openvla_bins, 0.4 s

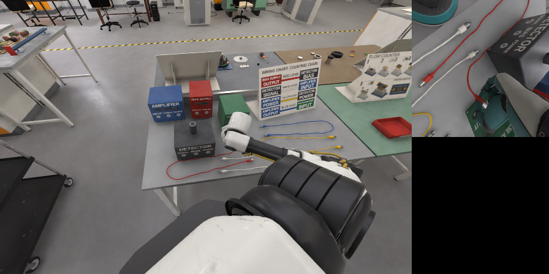R 155 0 741, 57 -2 82, -76 36 53, 3, tips 19 34 107, 19 57 107, 6 45 63, -10 43 56, -22 42 51. Base. Head -38 52. Camera 1536, 0 -61 -79

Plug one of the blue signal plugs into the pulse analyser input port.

120 126 154 95 88 104 0 128 128 128 128 128 128 128 128 128 128 128 128 128 128 128 128 128 128 128 128
